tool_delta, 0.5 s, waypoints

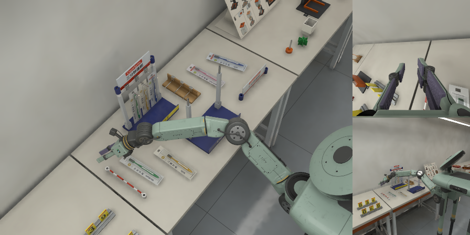R -404 1438 783, -81 58 -8, 25 47 84, 30. Base. Camera 1611, -5 83 56, 100 6 0

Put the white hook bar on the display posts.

R373531514433494489500 B500500500
